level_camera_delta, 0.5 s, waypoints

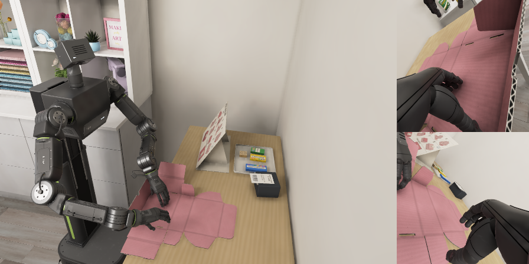R -132 884 784, 41 90 15, 76 -43 49, 51, tips 12 7 104, 17 70 105, 3 71 105, -11 71 102, -23 73 91. L -172 965 1005, 4 100 5, -64 -2 77, 81, tips 13 10 103, 18 -89 104, 3 -89 105, -10 -90 102, -23 -87 86. Base. Camera 979, 1 50 87, 100 -3 0

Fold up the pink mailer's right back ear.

R548527469497499498501t500500500i500501500m500500500r500499501l500500500 L499507501502500502499t500500501i500500501m502499501r500500500l500499499 B500500500
